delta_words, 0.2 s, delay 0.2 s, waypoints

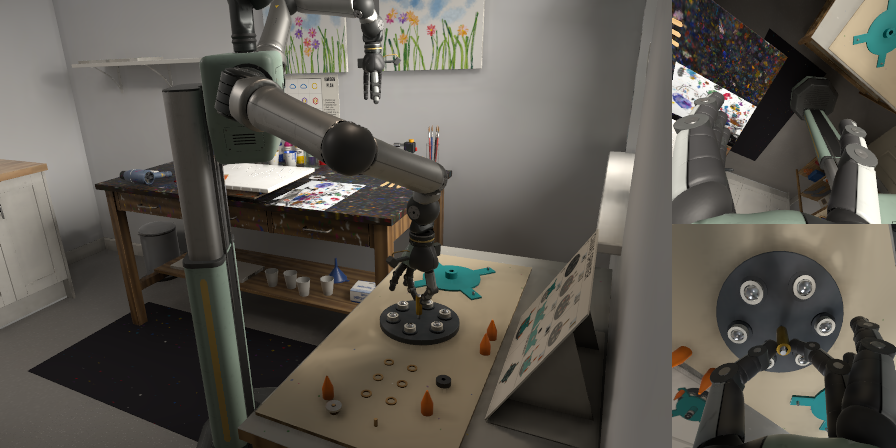R 176 603 1137, -3 100 4, -52 -5 85, 11, tips 0 -16 145, 23 80 144, 0 13 146, -23 80 144. L 124 180 1824, 0 100 0, 2 0 -100, 126, tips 0 76 145, 23 -74 147, 0 -74 147, -23 -74 147. Base. Camera 1491, -2 33 94, 100 5 0

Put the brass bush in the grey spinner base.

R left 1 down 13 tipaway 0 close 1t500499500i500500500m500501500r500500501 L right 0 tipaway 0 B500500500
